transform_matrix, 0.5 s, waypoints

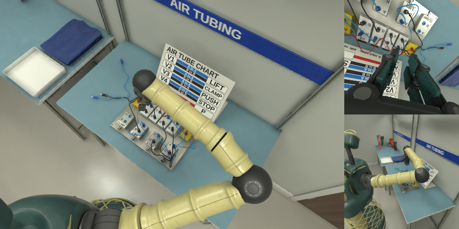R 603 -332 297, 27 9 -96, 43 88 20, 23. Base. Camera 90 -446 1191, 43 0 -90, -1 -100 0
matrix: -0.861 0.434 0.266 0.603 0.469 0.879 0.087 -0.332 -0.196 0.200 -0.960 0.297; gripper: 0.023
base: 0.000 0.000 0.000

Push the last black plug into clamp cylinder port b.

matrix: -0.694 0.720 0.021 0.628 0.643 0.607 0.466 -0.228 0.323 0.337 -0.884 0.314
